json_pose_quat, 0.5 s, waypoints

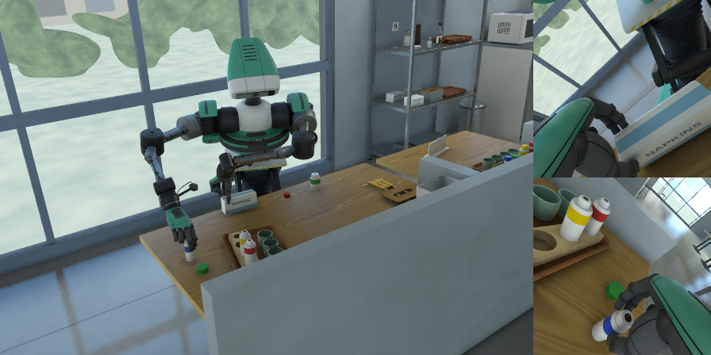R 693 -315 63, 7 3 -100, 90 42 8, 32, tips 15 23 124, 24 70 125, 6 70 125, -10 40 66, -21 39 60. L 353 -167 66, 0 1 -100, 95 32 1, 41, tips 15 -18 125, 24 -74 126, 6 -75 125, -10 -40 66, -22 -39 60. Base. Camera 2165 -190 913, -92 10 -39, 13 99 -6
{"right": {"position": [0.693, -0.315, 0.063], "rotation": [0.022, 0.536, 0.843, 0.032], "gripper": 0.032, "thumb": [0.015, 0.023, 0.124], "index": [0.024, 0.070, 0.125], "middle": [0.006, 0.070, 0.125], "ring": [-0.010, 0.040, 0.066], "little": [-0.021, 0.039, 0.060]}, "left": {"position": [0.353, -0.167, 0.066], "rotation": [0.002, -0.584, -0.812, -0.005], "gripper": 0.041, "thumb": [0.015, -0.018, 0.125], "index": [0.024, -0.074, 0.126], "middle": [0.006, -0.075, 0.125], "ring": [-0.010, -0.040, 0.066], "little": [-0.022, -0.039, 0.060]}, "base": [0.000, 0.000, 0.000]}

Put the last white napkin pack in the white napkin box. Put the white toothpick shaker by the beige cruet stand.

{"right": {"gripper": 0.010, "thumb": [0.015, 0.026, 0.123], "index": [0.024, 0.068, 0.125], "middle": [0.005, 0.067, 0.125]}, "left": {"gripper": 0.023, "thumb": [0.016, -0.034, 0.121], "index": [0.023, -0.067, 0.124], "middle": [0.006, -0.068, 0.124], "ring": [-0.010, -0.040, 0.063], "little": [-0.021, -0.039, 0.057]}}
